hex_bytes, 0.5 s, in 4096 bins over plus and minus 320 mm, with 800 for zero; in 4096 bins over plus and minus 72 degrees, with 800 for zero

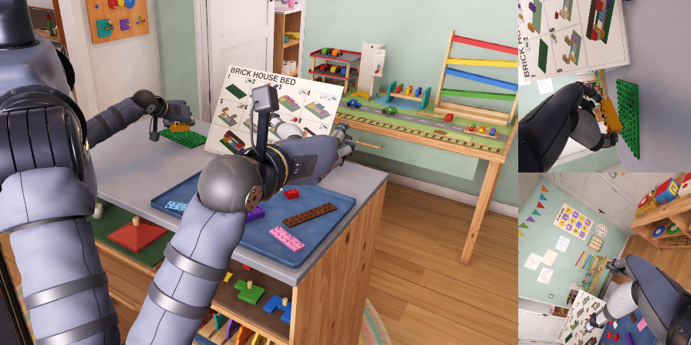R 76 248 622, 0 -3 100, 98 19 1, 96, tips 15 -12 123, 21 106 124, 4 106 125, -13 107 122, -28 104 102. L -265 566 1393, -19 64 74, -97 0 -25, 38, tips 14 -12 124, 15 -84 125, 7 -45 62, -10 -43 56, -22 -41 51. Base. Camera 1421, 1 47 88, 100 -2 0

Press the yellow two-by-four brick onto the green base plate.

8008008008008008000008008008008008008008008008008008008008008008006F9840A50590805600C3E800800800800800800800800800800800800800800800800800800
